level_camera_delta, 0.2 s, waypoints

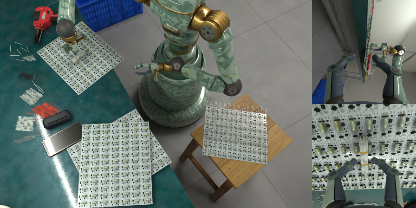R -332 967 681, 0 100 1, 71 0 -71, 24, tips 0 -18 96, 0 17 97. L -79 983 619, -99 14 -8, -14 -99 -1, 28, tips 0 19 96, 0 -19 97. Camera 1738, 0 91 43, 100 0 0

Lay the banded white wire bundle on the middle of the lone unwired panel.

R500450500500501500501t500499500i500501500 L500500500500501501499t500499500i500500500
